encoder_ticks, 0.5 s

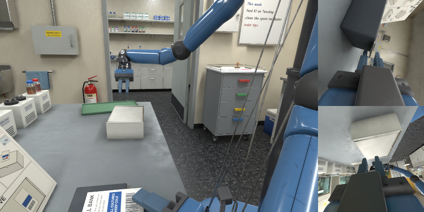R joints 29 37 53 39 -106 71, 586 -342 934, 5 66 -75, -100 8 0, 24. L joints 40 17 42 87 -85 -25, 537 305 858, 67 -74 -9, 13 0 99, 22. Torso joints 743. Base. Camera 555 600 1152, -15 -94 -30, -99 15 2
2379,2469,2647,2492,846,2854,24,2498,2246,2524,3038,1081,1762,22,743,0,0,2048

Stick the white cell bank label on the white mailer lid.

2378,2471,2642,2491,848,2853,24,2498,2250,2517,3038,1082,1759,0,743,0,0,2048
